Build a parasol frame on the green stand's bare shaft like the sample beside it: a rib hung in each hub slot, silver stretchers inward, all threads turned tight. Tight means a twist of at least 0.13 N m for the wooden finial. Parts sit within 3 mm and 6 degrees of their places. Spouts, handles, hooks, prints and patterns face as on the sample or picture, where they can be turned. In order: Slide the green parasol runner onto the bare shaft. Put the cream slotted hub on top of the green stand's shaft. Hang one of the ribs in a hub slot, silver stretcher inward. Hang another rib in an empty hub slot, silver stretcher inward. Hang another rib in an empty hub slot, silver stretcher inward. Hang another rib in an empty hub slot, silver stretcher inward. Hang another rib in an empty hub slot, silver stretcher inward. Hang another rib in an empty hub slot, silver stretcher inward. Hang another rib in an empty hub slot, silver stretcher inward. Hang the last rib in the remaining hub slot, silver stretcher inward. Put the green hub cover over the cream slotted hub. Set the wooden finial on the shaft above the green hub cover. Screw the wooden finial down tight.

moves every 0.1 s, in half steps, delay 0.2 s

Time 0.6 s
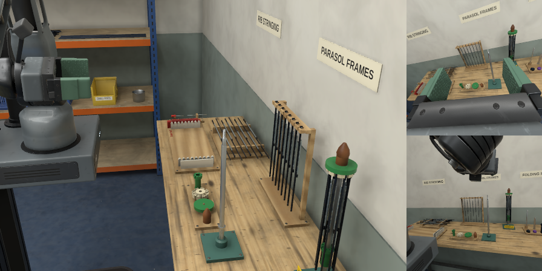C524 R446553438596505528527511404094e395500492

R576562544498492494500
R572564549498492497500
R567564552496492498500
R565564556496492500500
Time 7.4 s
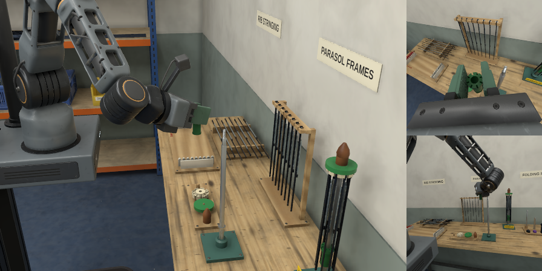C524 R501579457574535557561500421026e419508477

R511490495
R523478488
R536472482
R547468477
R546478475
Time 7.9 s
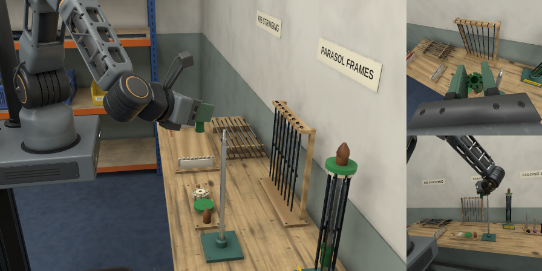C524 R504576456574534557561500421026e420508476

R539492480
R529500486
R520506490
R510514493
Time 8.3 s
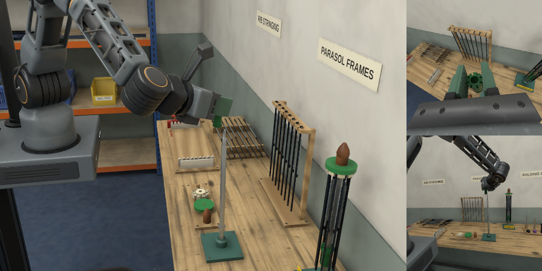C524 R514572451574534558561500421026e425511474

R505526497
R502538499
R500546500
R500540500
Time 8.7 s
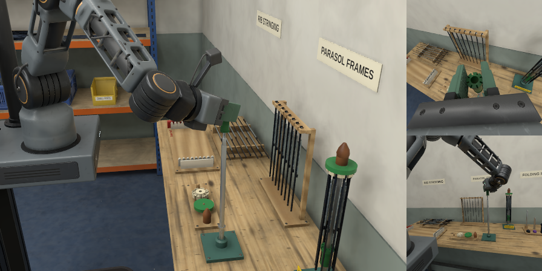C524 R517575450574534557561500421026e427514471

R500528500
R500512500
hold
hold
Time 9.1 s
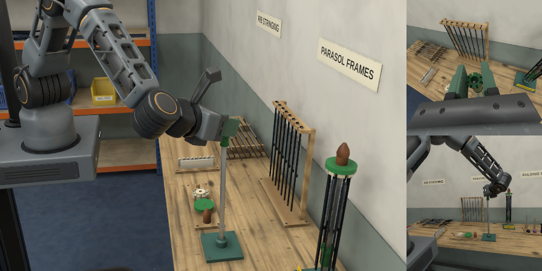C524 R517583450575534557561500421026e430517469

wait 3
R499504503
R498500504
R498498504
R498500501
R500502500
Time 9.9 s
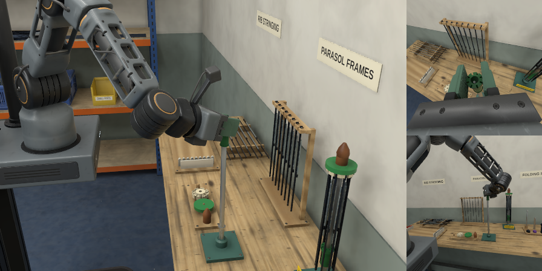C524 R516583450575534557561500421026e430516469

R500506500
hold
hold
hold
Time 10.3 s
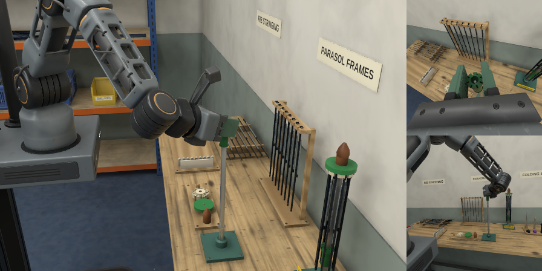C524 R516583450574534557561500421026e430516469

R500520500
R500544500
R500560500
R500566500
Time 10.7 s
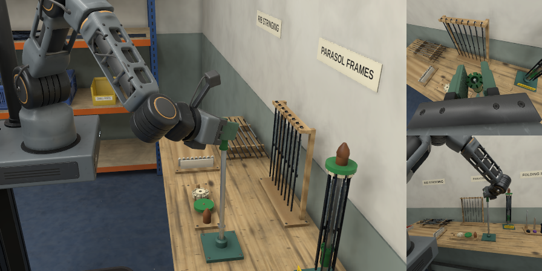C524 R516587450574534557561500421026e430517469

R500568500
R500568500
R500570500
R500570500
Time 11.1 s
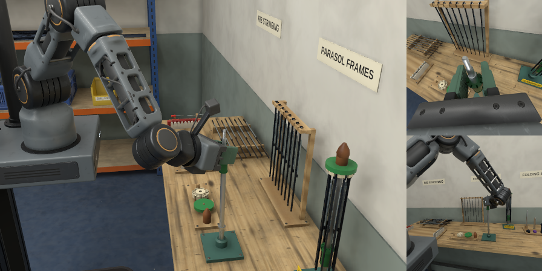C524 R516601450574534557561500421026e435523464

R500570500
R500570500
R500570500
R500568500
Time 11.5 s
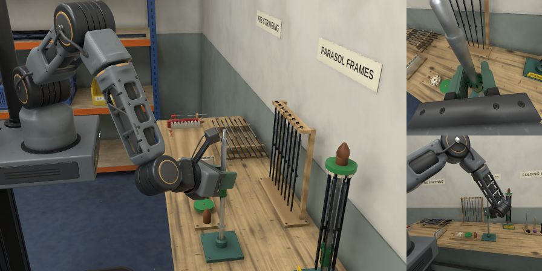C524 R516615450574535557561500421026e440533459

R500562500
R500554500
R500540500
R500526500502500499500
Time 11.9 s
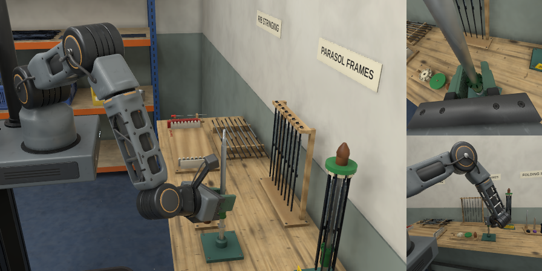C524 R516632450574535557561500421026e444543454

R500512500
hold
hold
R498500501500500500512
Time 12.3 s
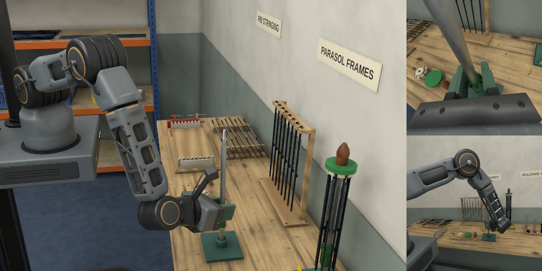C524 R516637450575534557561500421026e446548453

hold
R500500500
hold
hold
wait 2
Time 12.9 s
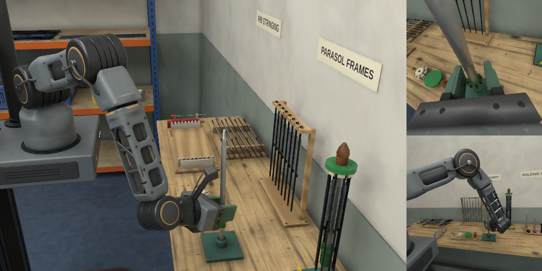C524 R516637450575534557561500421038e446548453

hold
R482496488
R464494473498500501500
R458492468497498502500
R457494473494494506500
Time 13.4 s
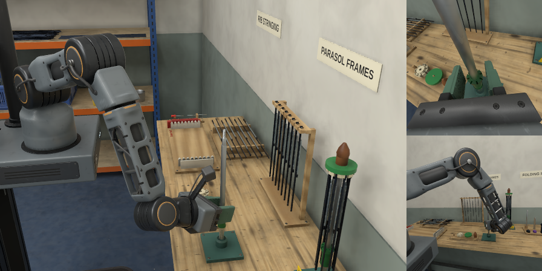C524 R514636448575534557561500421038e445548452

R453500494488490510500
R449504521483488514500
R448506555480486517500
R449510580478482521524
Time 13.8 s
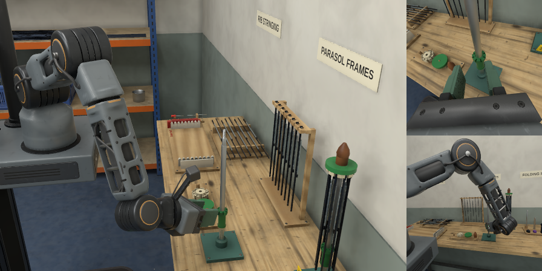C524 R503636445569542558565498424038e440544449

R461514592475482521500
R476516596475482521500
R495518599478480521500
R508518597478480521500
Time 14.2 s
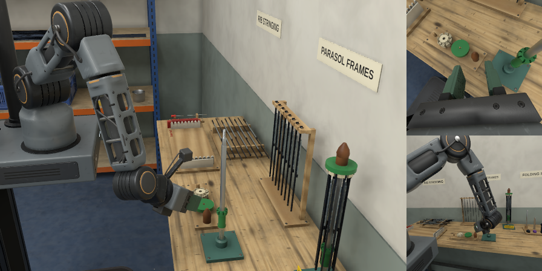C524 R493638462554562557574496433041e439532458

R517518596475482521500
R520520597477484520500
R521526591480484517500
R520532582484486515500
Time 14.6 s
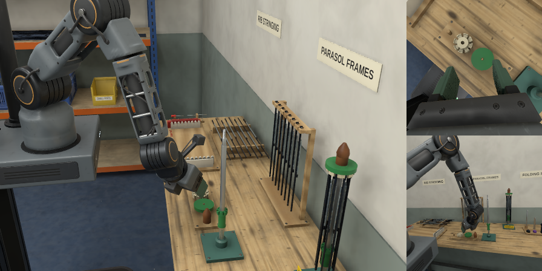C524 R495643484535579550584498445062e446526473

R519538559491492508500
R516540535497498502500
R507526515
hold
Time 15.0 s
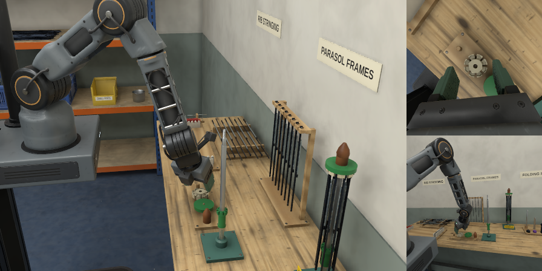C524 R499650500523587544588500452062e454529486

hold
hold
R503512505
R505524508
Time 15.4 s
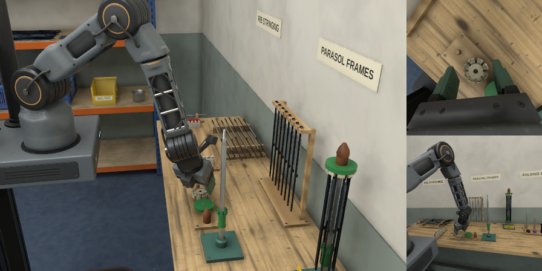C524 R500652501524587544588500452062e456531487

R504528507
R504526502
R500516500
hold
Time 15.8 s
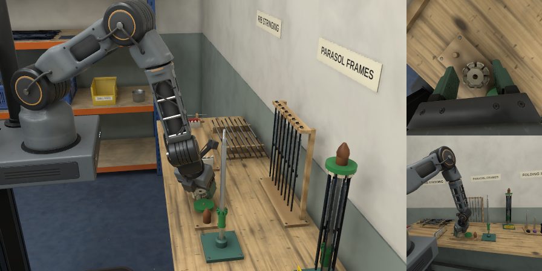C524 R501657503524587544588500452062e458535488

hold
R502498499500500500460
R502498499500500500460
R500500500500500500460
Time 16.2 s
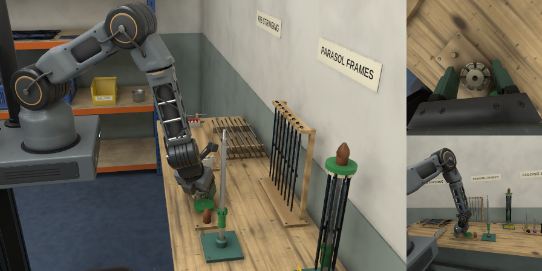C524 R501659503524587544588500452062e459536487

hold
R500500500500500500460
R500500500500500500460
R500500500500500500490
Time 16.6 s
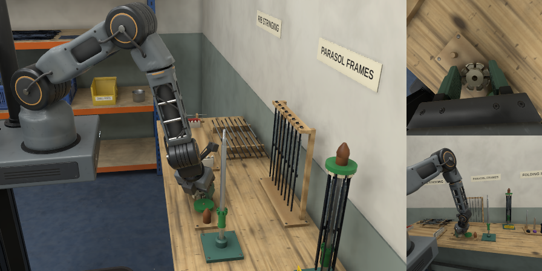C524 R501659503524587544588500452050e459536487

R500500500500500500490
R500500500500500500490
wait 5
R500480500
R500458500500502500500
R500436496500506500500
R501418490500510500500
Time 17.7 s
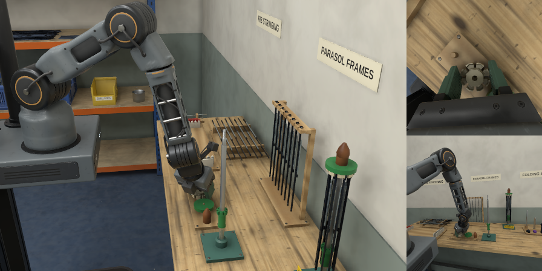C524 R501657503524587544588500452049e458535488

R498408471500512500500
R494408449500512500500
R494412435500512500500
R494418428498512501500
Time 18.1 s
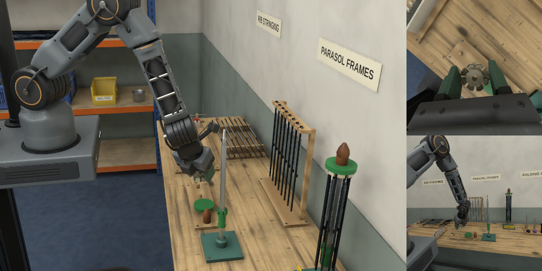C524 R501640499527587542584500446049e448522489

R493420426499514503500
R493420426501514502500
R493420426500512500500
R494420425498512501500
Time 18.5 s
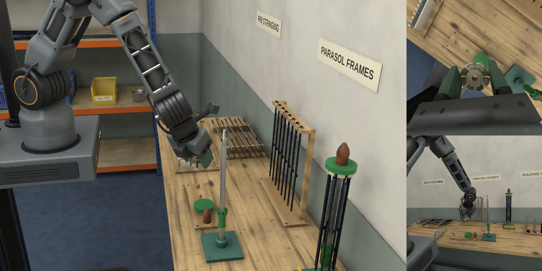C524 R499620484531587539578500438049e434512486

R494420425498514501500
R494420425500514500500
R493420426500514500500
R497420426500514500500
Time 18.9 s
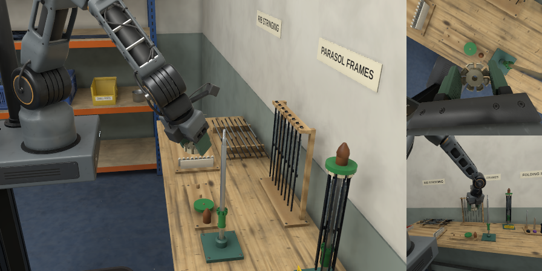C524 R498602467535587536572500430049e424507485

R513428428500512500500
R530442433500512500500
R544464450498512501500
R547484470498508501500
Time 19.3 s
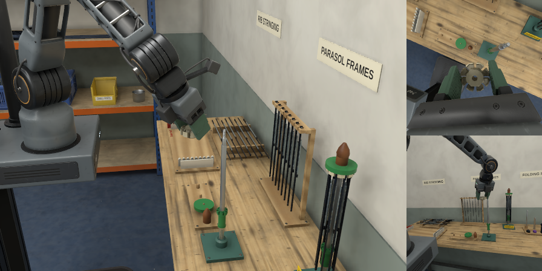C524 R498585451538586532564500423049e420506483

R531494485499504498500
hold
hold
R501500502
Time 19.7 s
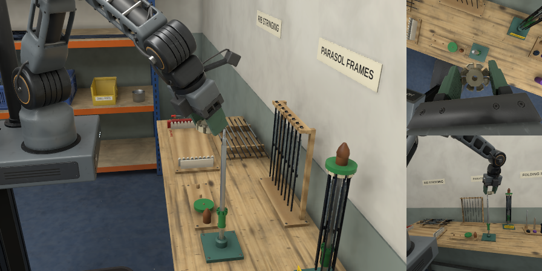C524 R507580443540587530560500420049e424509479

R504500502
R513500509
R522500516
R527500520
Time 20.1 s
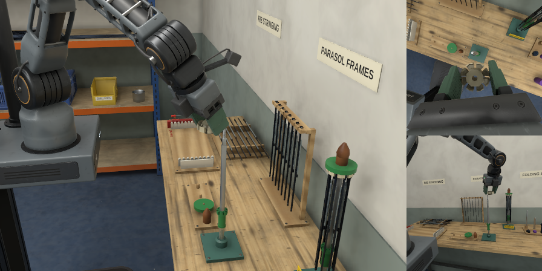C524 R507579443540587530559500420049e424509479

R529500522
R524502518
R520506513
R512508507
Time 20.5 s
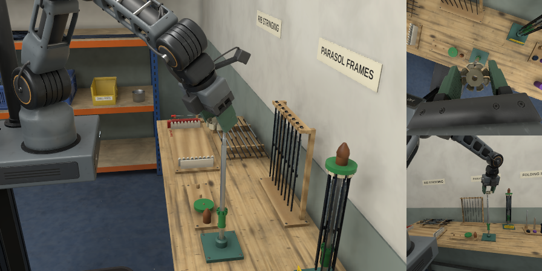C524 R512579447540587529559500420049e427510480

R505512504
R501520502
R500528500
R500526500
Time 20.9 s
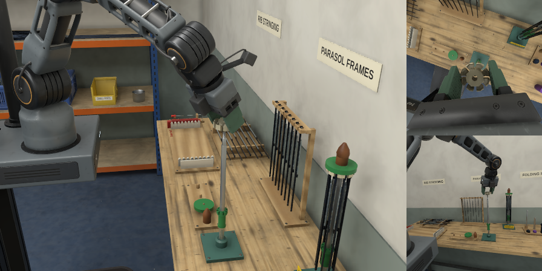C524 R515581449540587530559500420049e429511480

R500520500
R498512501
hold
hold
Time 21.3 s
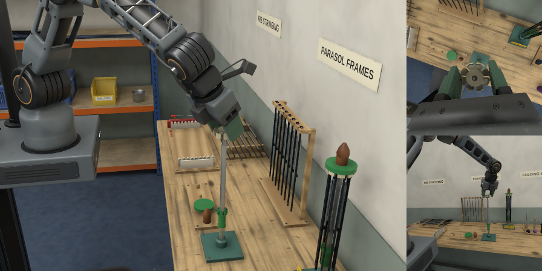C524 R515586449541586529559499419049e430512479

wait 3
R503504501
R503498501
R504498500
R503500501
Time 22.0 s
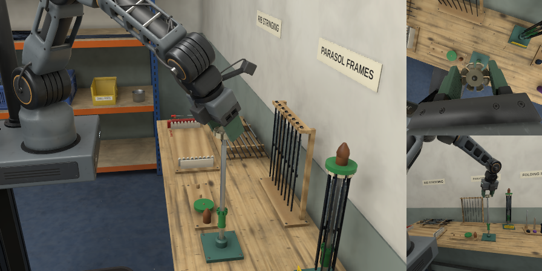C524 R515586449540587530559500419049e430512479

R503502501
R503506501
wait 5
R502502496
R501498494
hold
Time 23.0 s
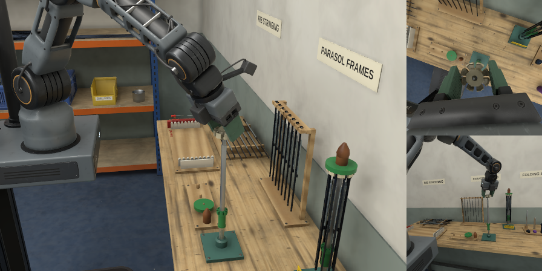C524 R515586449540587530559500420049e430512479

R501500494
R501502494
R501504494
R502506496
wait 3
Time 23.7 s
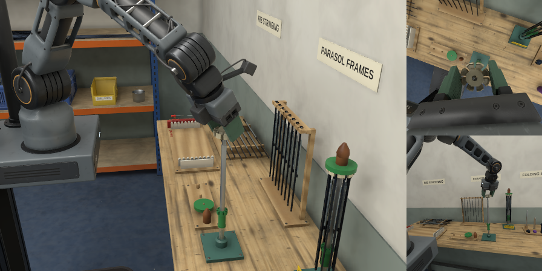C524 R515586449540586530560500420049e430512479

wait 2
R499502498
R498498501500500500500
hold
R498500501
R498504501
R500506500
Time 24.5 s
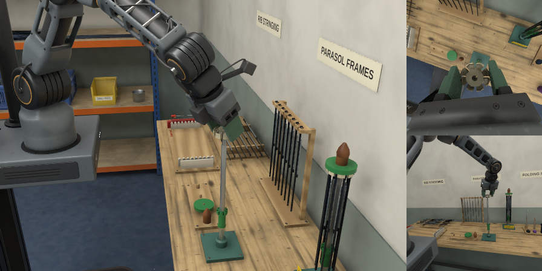C524 R515586449540586530559500420049e430512479

hold
hold
hold
R500506500
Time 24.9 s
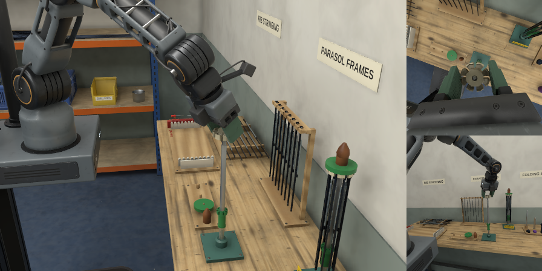C524 R515587449540586530559500420049e430512479

R500514500
R500518500
R500516500500498500513
R500510500
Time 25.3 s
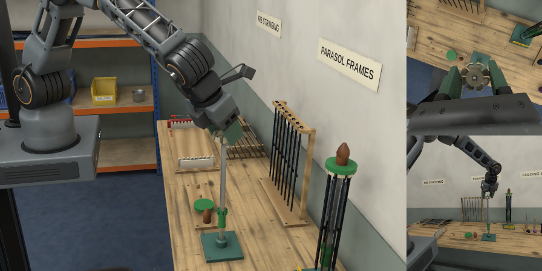C524 R515589449540586530559500420049e430512479

hold
hold
hold
hold
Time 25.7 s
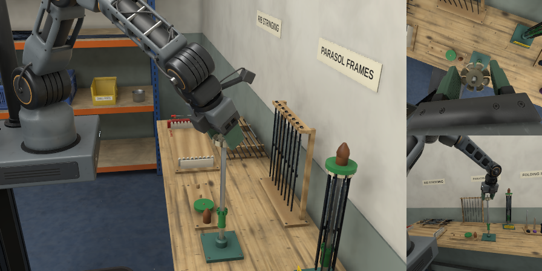C524 R515590449540586530560500420054e431513478

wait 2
R500476500501506497500
R503454501501512497500
R512450511500514500500
R526462526500516500500
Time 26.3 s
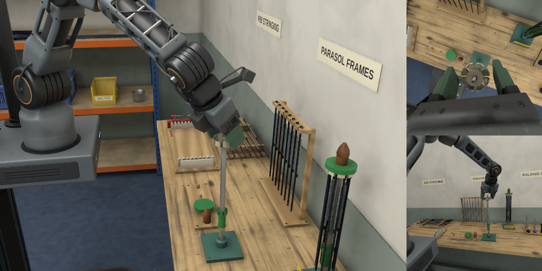C524 R515588449541586530559500419062e430512479

R548482548499518498500
R560504564501520497460
R567530566502522499460
R565552560501524497460
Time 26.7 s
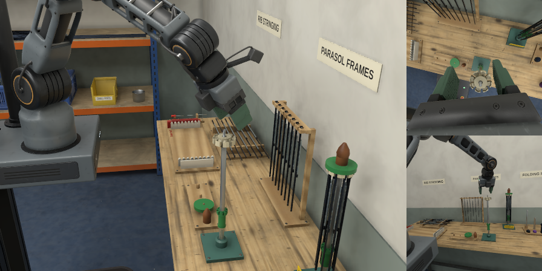C524 R521580455545586524548499412062e429510483

R562566555501524497500
R560572549501522497500
R566570536501522497500
R570564524501522497460
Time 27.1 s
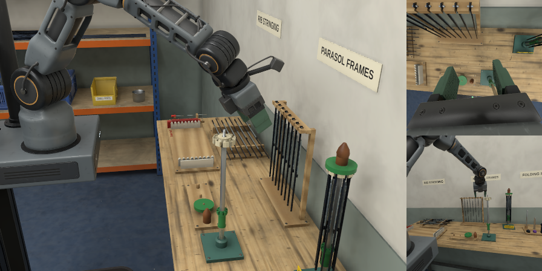C524 R535590469550585517532500405062e437514488

R563550509499518498462
R548532497499514498500
R527516494
hold
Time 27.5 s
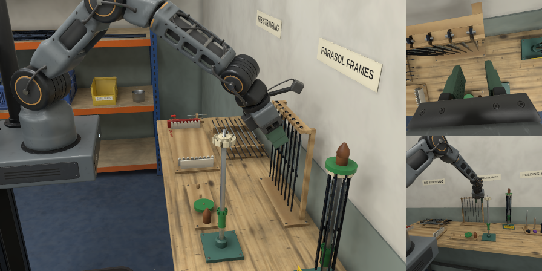C524 R549604475553584509517500401034e450523489

hold
hold
hold
hold
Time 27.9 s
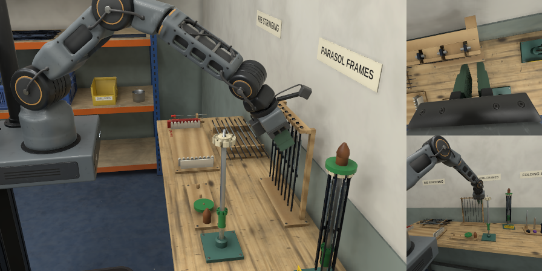C524 R553606475553584508514500401014e452526489

R513498501
R523498502
R524500504
R521500503
R513498501
